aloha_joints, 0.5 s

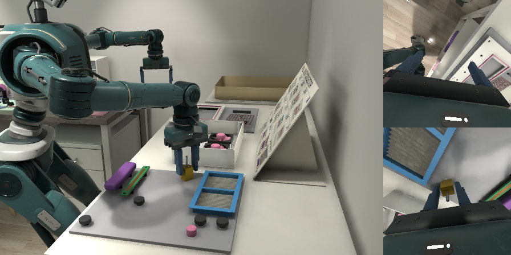R joints 81 65 -92 103 -96 81 103, 440 -333 41, 0 0 -100, -90 -44 0, 38. L joints 88 77 -84 115 -89 93 -54, 389 356 133, 0 -1 -100, 100 -3 0, 110. Torso joints 348. Base. Camera 345 -1228 462, 12 94 -32, 99 -13 -2
[1.538, 1.341, -1.473, 2.006, -1.546, 1.627, -0.934, 1.00, 1.410, 1.136, -1.601, 1.801, -1.679, 1.415, 1.794, 0.35, 0.348, 0.000, 0.000, 0.000]

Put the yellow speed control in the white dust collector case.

[1.538, 1.341, -1.473, 2.006, -1.546, 1.627, -0.934, 1.00, 1.417, 1.139, -1.596, 1.804, -1.672, 1.427, 1.794, 0.00, 0.348, 0.000, 0.000, 0.000]
